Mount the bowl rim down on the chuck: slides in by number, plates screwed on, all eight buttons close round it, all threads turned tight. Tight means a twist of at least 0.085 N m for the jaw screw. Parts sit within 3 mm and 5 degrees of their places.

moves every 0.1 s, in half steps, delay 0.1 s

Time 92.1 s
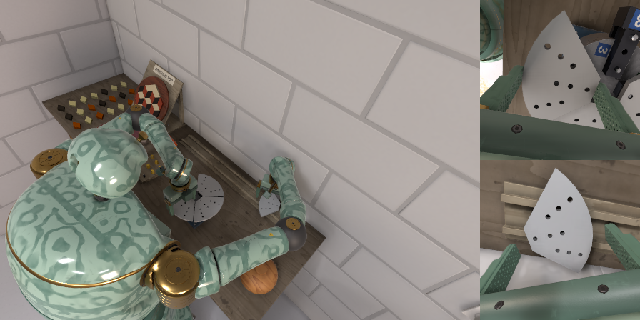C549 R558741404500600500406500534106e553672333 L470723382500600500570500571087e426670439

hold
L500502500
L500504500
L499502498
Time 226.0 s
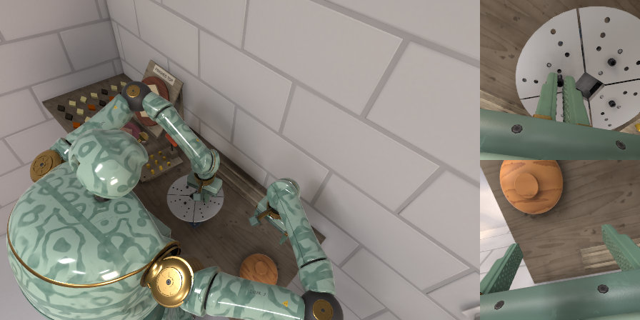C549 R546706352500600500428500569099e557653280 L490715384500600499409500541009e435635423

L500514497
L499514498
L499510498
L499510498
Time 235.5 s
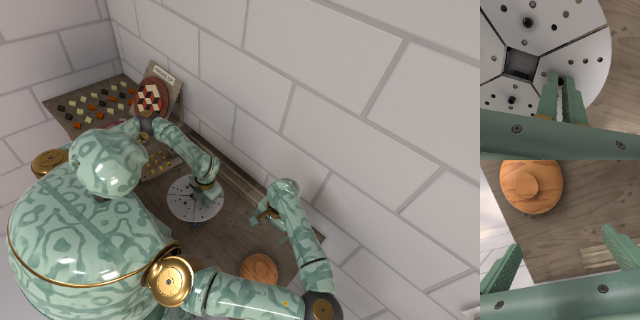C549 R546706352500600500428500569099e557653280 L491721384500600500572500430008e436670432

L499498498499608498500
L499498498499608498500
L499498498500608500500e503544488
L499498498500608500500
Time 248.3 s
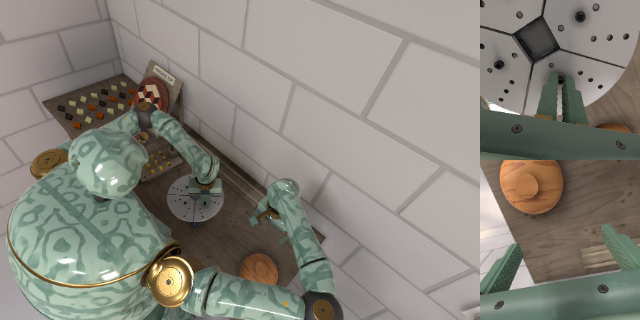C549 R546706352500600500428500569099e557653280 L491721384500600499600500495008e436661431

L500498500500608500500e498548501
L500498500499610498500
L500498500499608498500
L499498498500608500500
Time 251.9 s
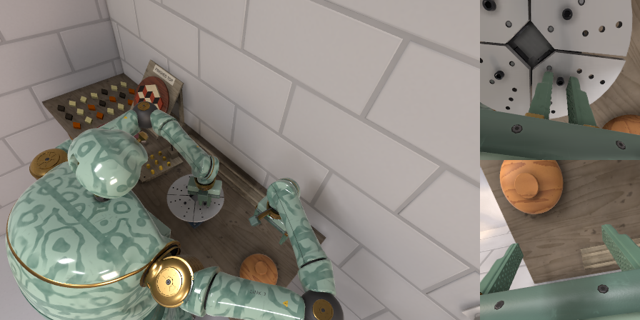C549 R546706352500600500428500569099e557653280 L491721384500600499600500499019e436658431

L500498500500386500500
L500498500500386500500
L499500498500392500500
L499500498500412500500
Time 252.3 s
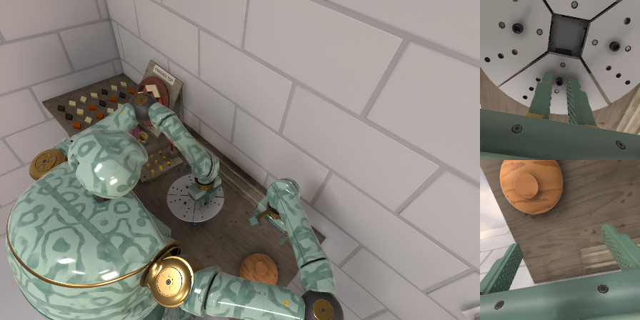C549 R546706352500600500428500569099e557653280 L491721384500600500566500575019e437648428

L497498500500436500500
L497498500500466500500
hold
hold
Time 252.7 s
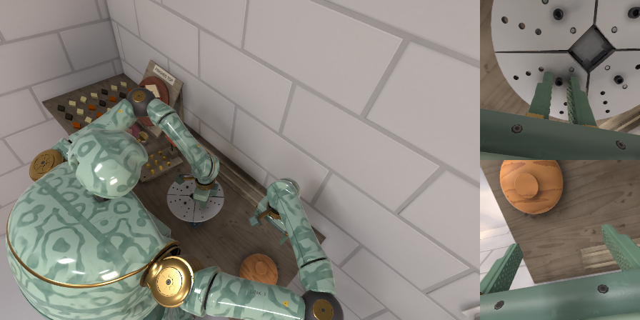C549 R546706352500600500428500569099e557653280 L490721384500600500523501597019e437642426

L500498500500502500490
hold
hold
hold
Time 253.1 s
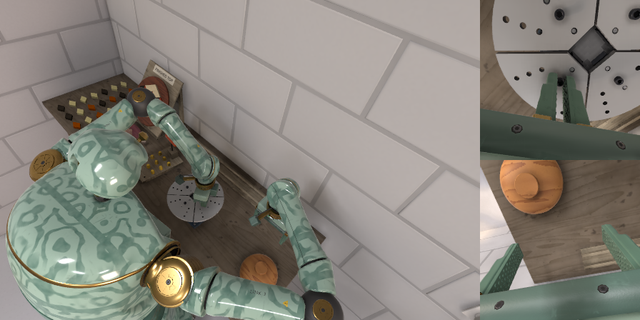C549 R546706352500600500428500569099e557653280 L490721384500600499523501597009e437642426

L500500500500502500495
L500500500500514500495
L500500500500532500500
L500500500500554500500
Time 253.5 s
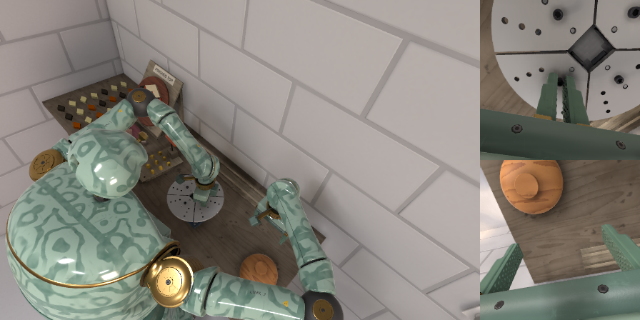C549 R546706352500600500428500569099e557653280 L490721384499600499527501596008e437642426

L500500500500574500500
L499500498500592500500
L499500498500604500500
L500500497497610500500
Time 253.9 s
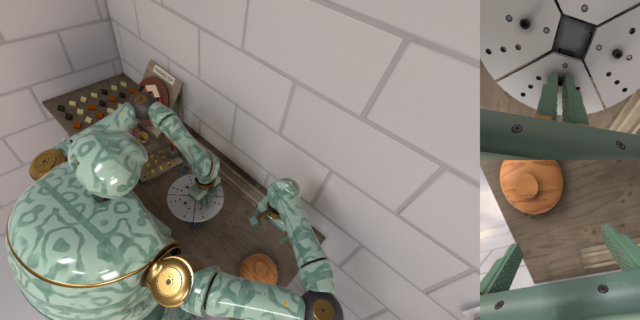C549 R546706352500600500428500569099e557653280 L491721384500600500572500569008e437649429

L500500497497610500500
L499500498500610500500
L499500498500610500500
L500500497500610500500
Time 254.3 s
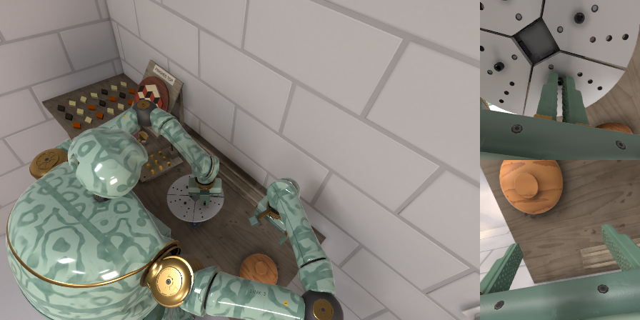C549 R546706352500600500428500569099e557653280 L491721384500600500600500494008e436658431

L500500497500606500500
L499500498500586500500
L499498498497566500500
L499498498497554500500e498530501
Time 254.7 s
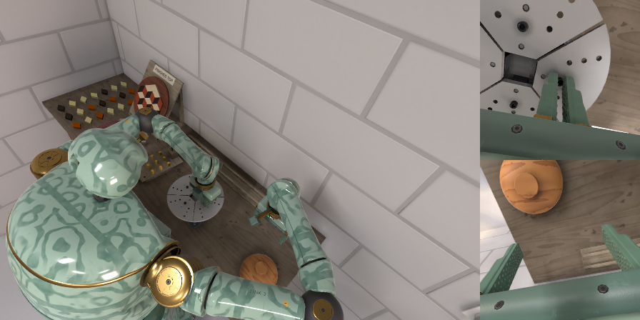C549 R546706352500600500428500569099e557653280 L491721384500600500569500428008e436666432

L499498498500552500500
L499498498500552500500
L499498498500550500500
L499498498500538500500
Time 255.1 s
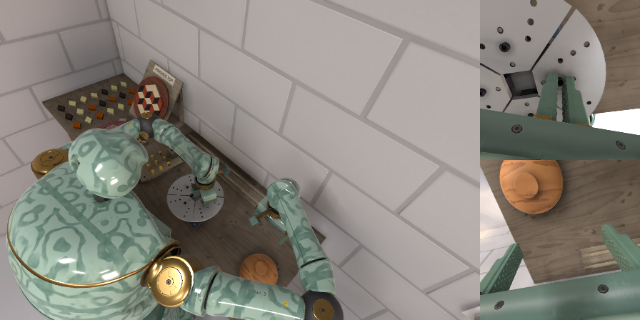C549 R546706352500600500428500569099e557653280 L491721384500600499535499406008e436672432

L499498498500526500500
L499498498500498500500
hold
hold
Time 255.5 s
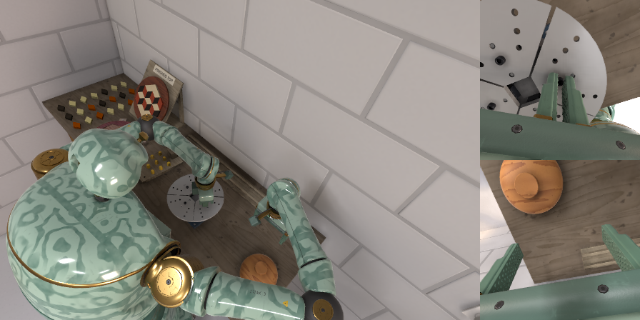C549 R546706352500600500428500569099e557653280 L491721384500600500519500402008e436673431

hold
hold
L500500500500500500516
hold
hold
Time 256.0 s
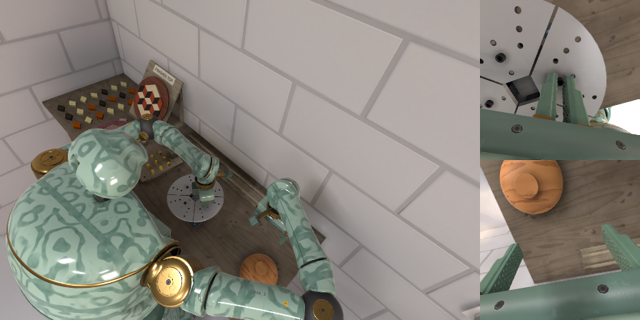C549 R546706352500600500428500569099e557653280 L491721384500600500521500402023e436673431

hold
L497498500
L497484500
L497468502
L478462517500502500500
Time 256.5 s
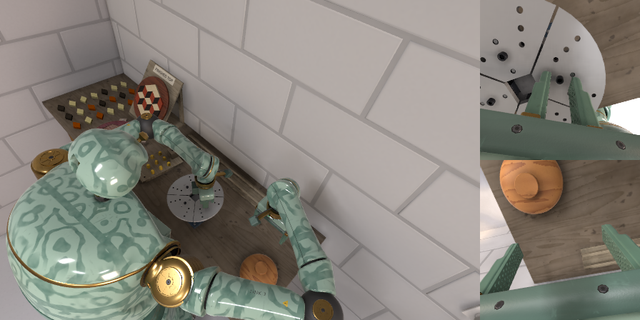C549 R546706352500600500428500569099e557653280 L491719385500600500521499402024e436672431

L455464537500506500505
L434474556500510500500
L418490568500512500500
L412502573498512501500
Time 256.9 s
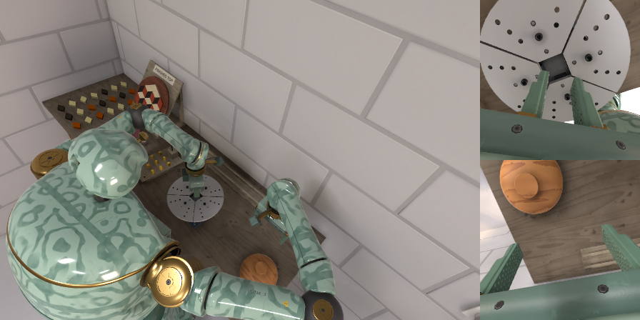C549 R546706352500600500428500569099e557653280 L480713394501600500516500401029e427667438

L411510574500512503500e393526545
L411514574501512502500
L411516574501514502500
L412518573500514503500
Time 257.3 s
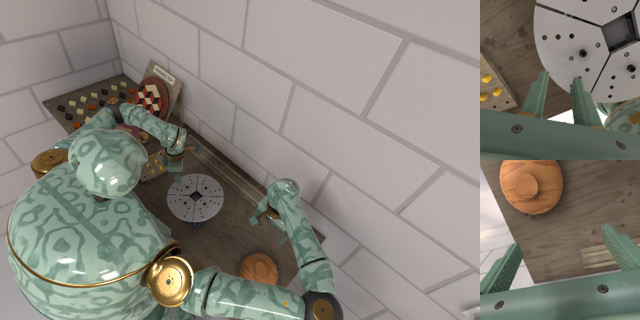C549 R546706352500600500428500569099e557653280 L461715410501600500507500400029e404672448

L413520574500512503500
L415526573500512500500
L415534570500512500500
L420548564501512502500
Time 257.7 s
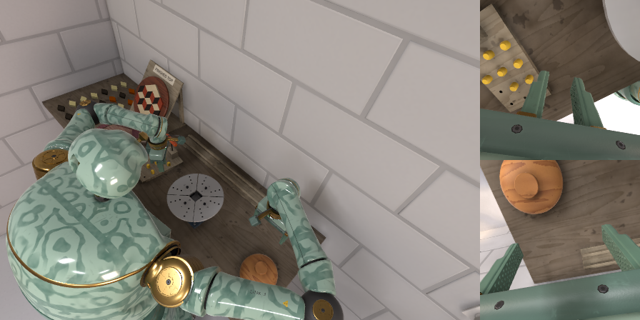C549 R546706352500600500428500569099e557653280 L443720425501600499497499400029e378677449

L433558557501510502500
L451562541501506502500
L470562523500504500500
L487548510
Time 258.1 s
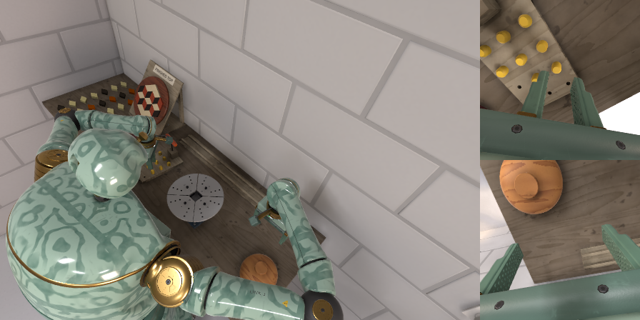C549 R546706352500600500428500569099e557653280 L430733436501600499491500400029e359684444

L497532502
L500516500
hold
hold
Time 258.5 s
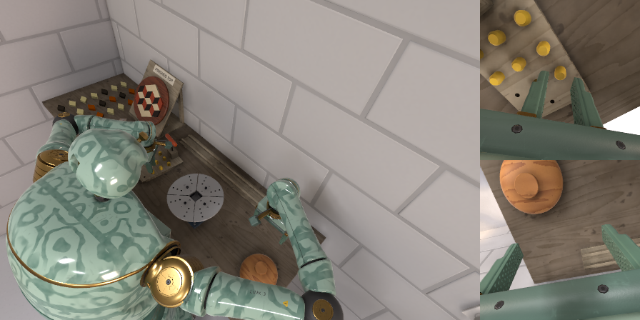C549 R546706352500600500428500569099e557653280 L429739437501600499490499400029e357688442

L499514498
L499530498
L500532497e501526492
L499524498
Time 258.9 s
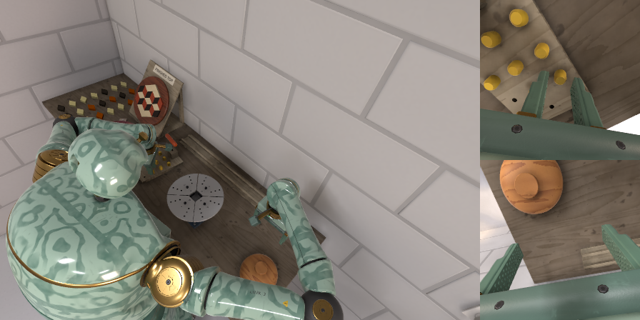C549 R546706352500600500428500569099e557653280 L429743437501600499490500400029e357690441

L500514500
hold
hold
L499498498503500500471
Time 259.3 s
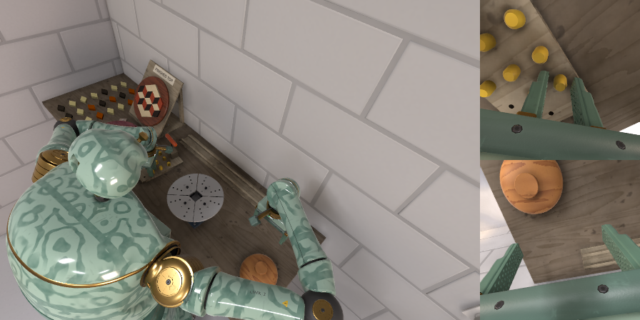C549 R546706352500600500428500569099e557653280 L429746437501600500490500400029e357693440

hold
L499500498500502500500
hold
hold
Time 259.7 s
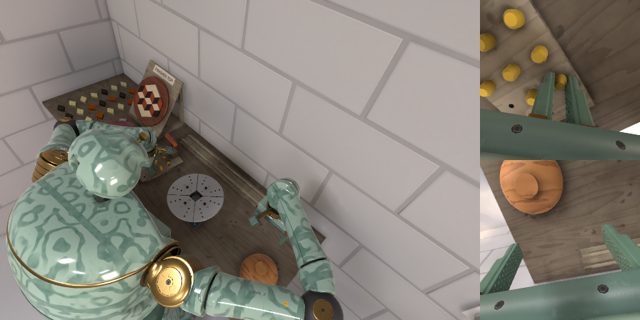C549 R546706352500600500428500569099e557653280 L429746437501600500490500401015e357693440

L500500500
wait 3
L500482500
L502464499
L509446488
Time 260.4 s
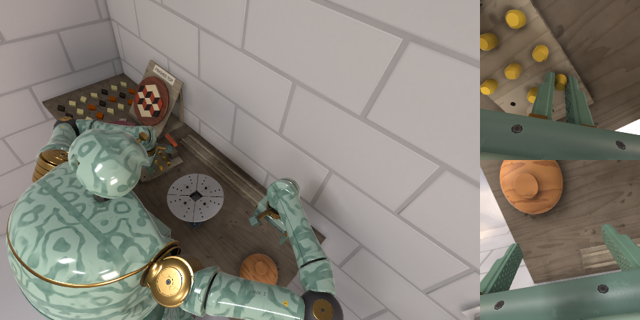C549 R546706352500600500428500569099e557653280 L429743437501600500490500401015e357692440

L522434476
L538428458
L552428443
L560434434
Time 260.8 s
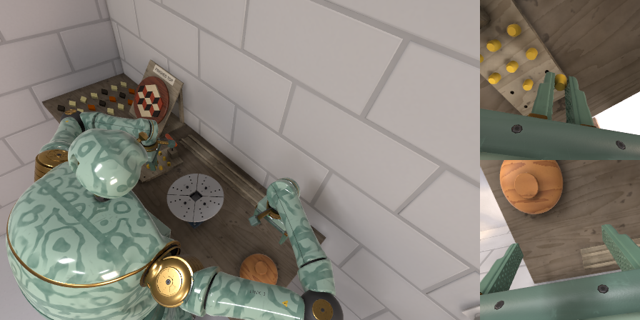C549 R546706352500600500428500569099e557653280 L435729430501600501490501401015e363686445

L565440430
L566446429
L568450428
L567460426
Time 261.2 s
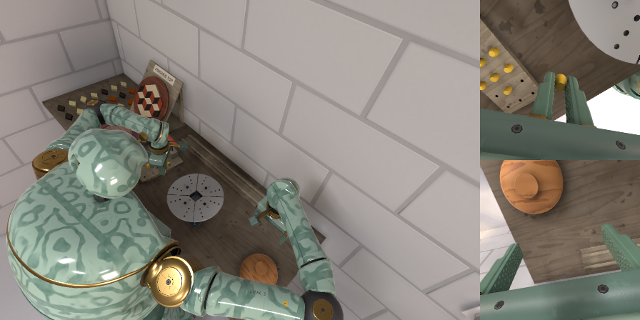C549 R546706352500600500428500569099e557653280 L449717415500600501489501401015e385677450

L563472428
L550496444
L535518460
L517528479
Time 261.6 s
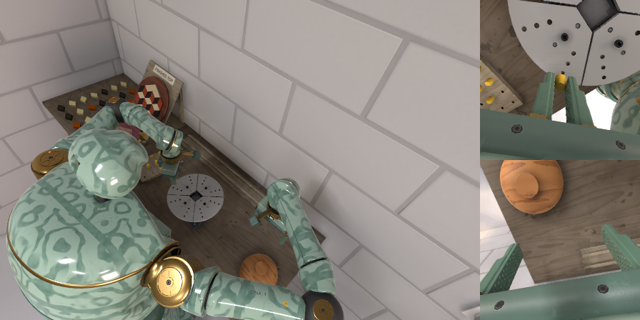C549 R546706352500600500428500569099e557653280 L462713401500600500489500401015e406670448

L505522494
L499512498
hold
hold
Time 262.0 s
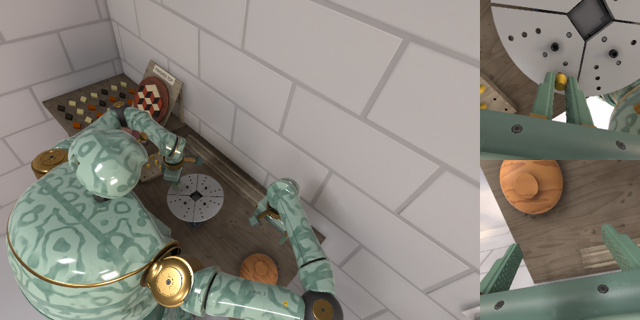C549 R546706352500600500428500569099e557653280 L463717400501600500489500401015e409674446

hold
L498502501
L498506501
L497510500
L499510498
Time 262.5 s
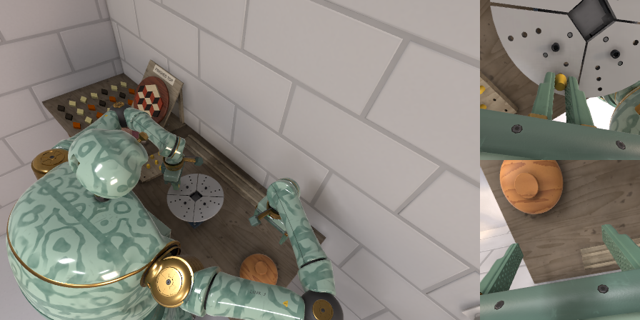C549 R546706352500600500428500569099e557653280 L463718400501600500489500401015e409675446

L500510500
L500510500
L499510498
L499512498
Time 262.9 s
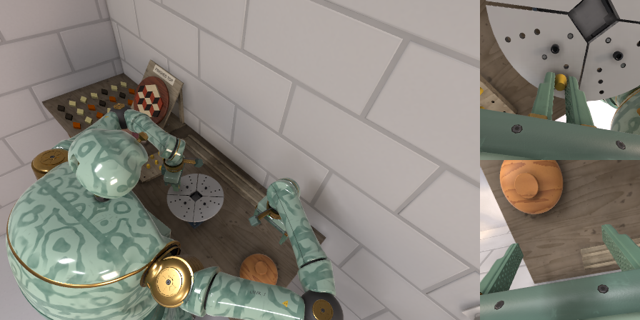C549 R546706352500600500428500569099e557653280 L463720400501600500489500401015e408676446

L499514498
L500516500
L500516500
L500500500
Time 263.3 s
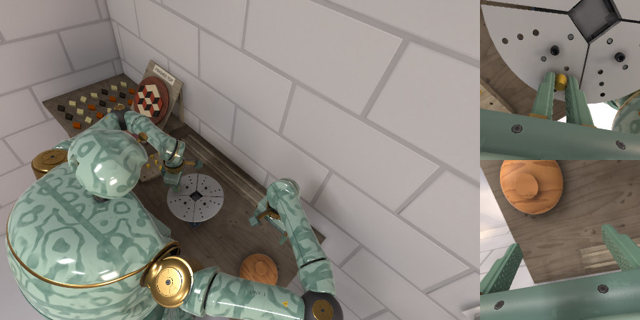C549 R546706352500600500428500569099e557653280 L463722400501600500489500401015e408678446

hold
hold
hold
hold
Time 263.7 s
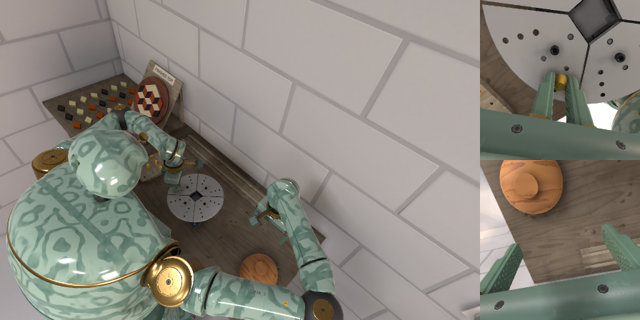C549 R546706352500600500428500569099e557653280 L463722400501600500489500401015e408678446

hold
L500500500500500500514
hold
L499500498500498500500
L499498498
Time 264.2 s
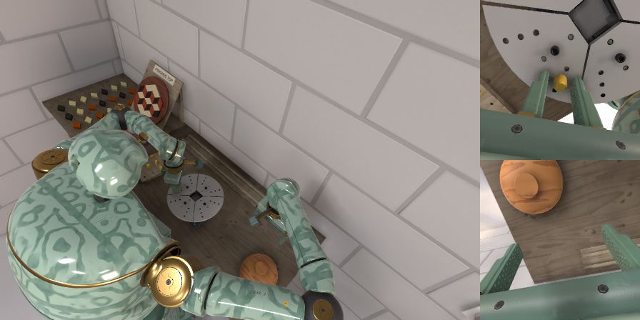C549 R546706352500600500428500569099e557653280 L463722400501600500489500401029e408678446

L499496498
L500482500
L497464502
L480454520500490500500
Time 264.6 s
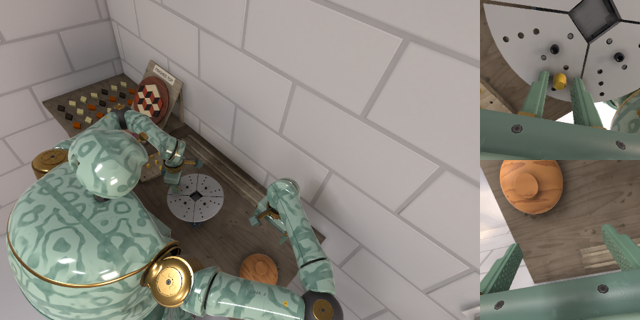C549 R546706352500600500428500569099e557653280 L463720400501600500490500400029e409676446

L459456545500476500500
L440474569500464500500
L425498583500458500500
L417514589501456502500
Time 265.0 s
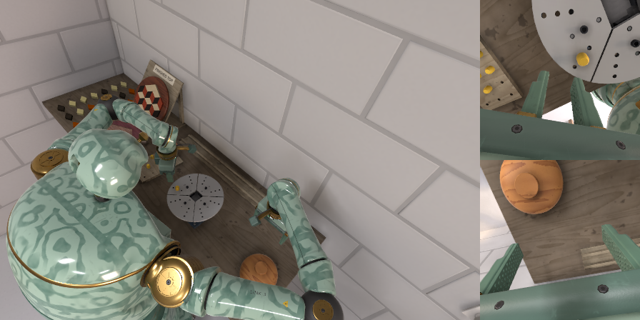C549 R546706352500600500428500569099e557653280 L455712409501600500506500400029e396668450

L417524589500456503500
L420532587498454501500
L422540585500456500500
L427554582501460502500
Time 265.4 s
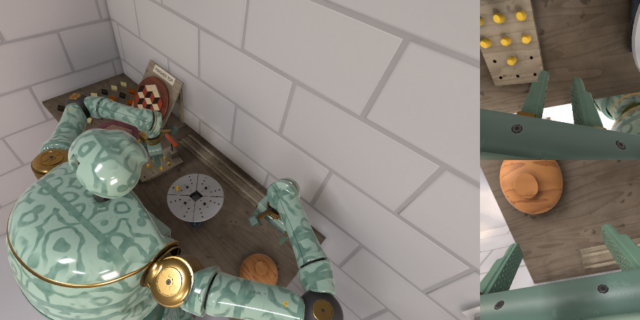C549 R546706352500600500428500569099e557653280 L438717428501600499539499408029e369671448

L437566572501464502500
L453572551501474502500
L472568529503486500500
L489554511503494500500
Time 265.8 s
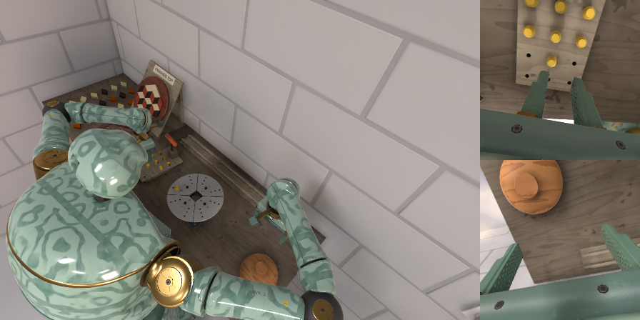C549 R546706352500600500428500569099e557653280 L424730443500600499561499421029e352676442

L497536502
L499516498
L499504498
hold
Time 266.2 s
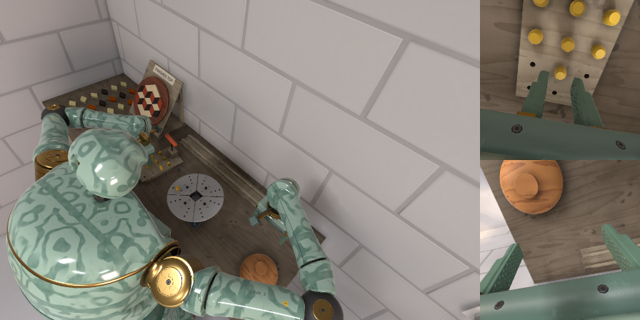C549 R546706352500600500428500569099e557653280 L423739444500600500564500423029e351680441

hold
L500510500
L500520500
L499524498
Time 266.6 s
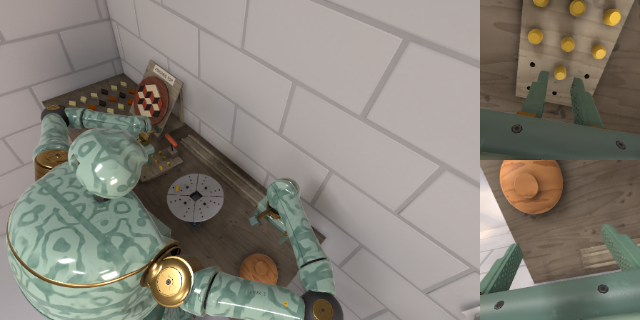C549 R546706352500600500428500569099e557653280 L423739444500600500563500423029e351680441

L499524498
L502520499
L502514499
hold
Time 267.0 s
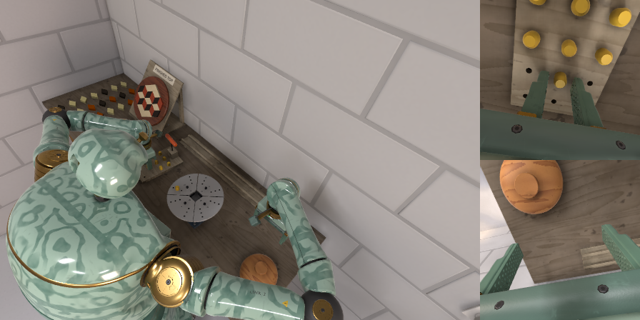C549 R546706352500600500428500569099e557653280 L423745444500600500564500423029e351682441

L499502498
hold
L500498500500500500471
L500498500
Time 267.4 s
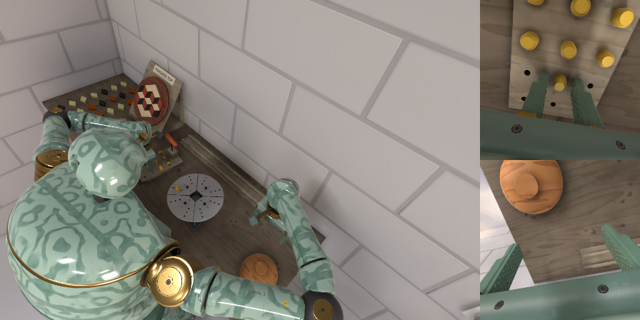C549 R546706352500600500428500569099e557653280 L423746444500600500563500423029e351683441

hold
hold
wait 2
L500480500
L503460498
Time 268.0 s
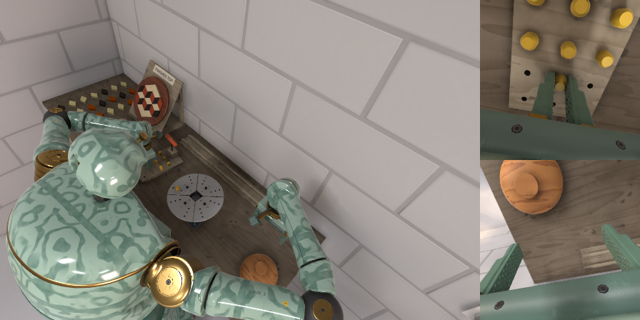C549 R546706352500600500428500569099e557653280 L423746444500600500563500423015e351683441

L520440487
L540428474
L562428460
L579434449
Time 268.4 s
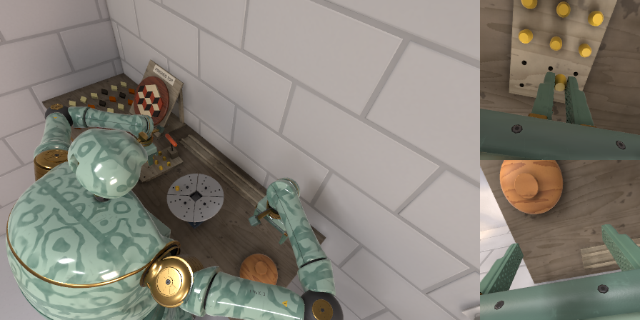C549 R546706352500600500428500569099e557653280 L427734442500600500563500423015e355679443

L590440443
L593444441
L593448441
L592454439
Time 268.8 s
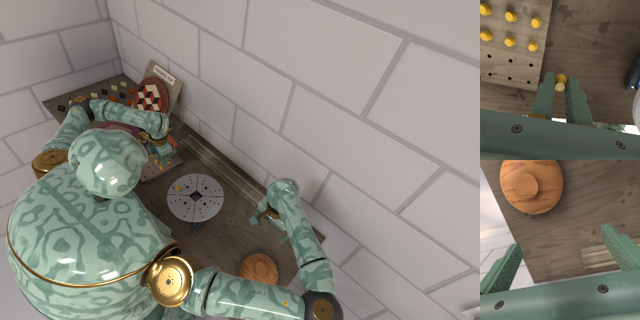C549 R546706352500600500428500569099e557653280 L446720430500600500563500423015e377673450

L594462438
L592472439
L578494450
L558516463
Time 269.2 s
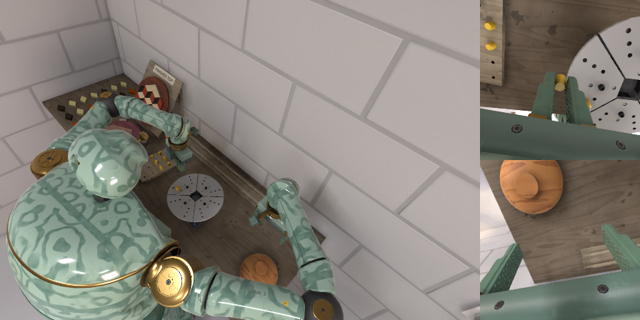C549 R546706352500600500428500569099e557653280 L467712417499600500563500423015e402665448

L531526481
L510526493
L499516498
hold
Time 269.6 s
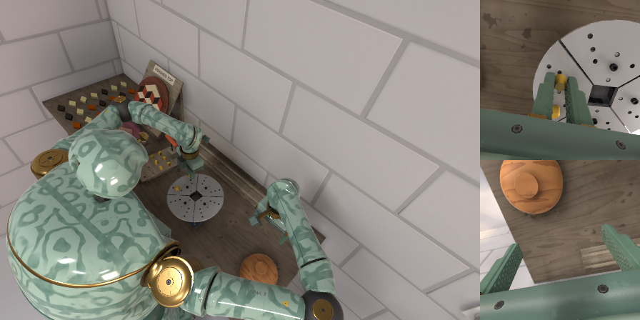C549 R546706352500600500428500569099e557653280 L475716412500600500563500423015e412668446

hold
hold
L500502500
L500506500
L500508500
